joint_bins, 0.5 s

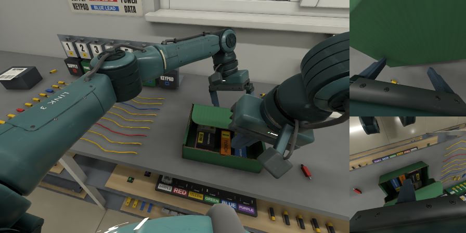R joints 130 35 -112 132 -80 57 -86, 350 -54 175, 27 24 -93, -2 97 24, 0. L joints 90 -1 -88 42 112 -86 14, 553 -59 106, -19 -36 -91, 44 80 -40, 110. Torso joints 254. Base. Head 15 43. Camera 110 22 447, 71 19 -68, 26 -97 0

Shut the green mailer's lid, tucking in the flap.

131 112 133 123 134 136 132 0 124 133 127 139 125 134 132 255 128 128 128 128 128 128
